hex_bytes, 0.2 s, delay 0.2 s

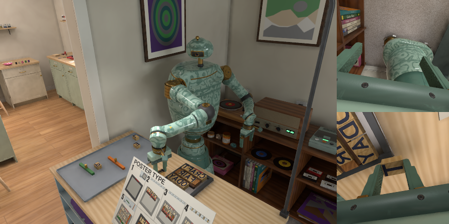R -70 771 954, -1 100 1, -84 0 -54, 39. L 523 949 1459, 0 100 0, -76 0 -65, 110. Base. Camera 1711, -2 42 91, 100 4 0

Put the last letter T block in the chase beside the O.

A5D6E28557ED80C71CBA6800800800800800800000800800800
